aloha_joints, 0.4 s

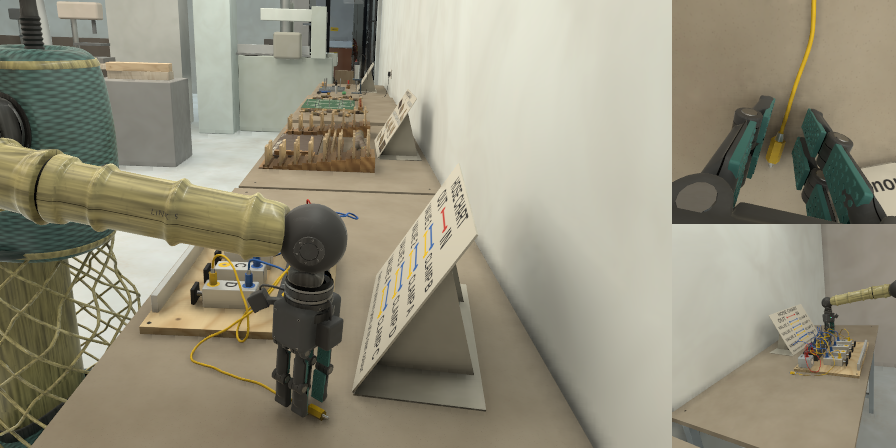R joints 98 40 71 61 -76 -84 -147, 936 -413 30, -6 2 -100, 27 96 0, 30. Torso joints 583. Base. Camera 1201 -1001 501, -33 88 -33, 93 36 3
[1.713, 0.703, 1.235, 1.056, -1.320, -1.468, -2.557, 0.27, 0.583, 0.000, 0.000, 0.000]

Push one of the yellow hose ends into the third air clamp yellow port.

[1.693, 0.705, 1.254, 1.056, -1.336, -1.464, -2.556, 0.27, 0.583, 0.000, 0.000, 0.000]
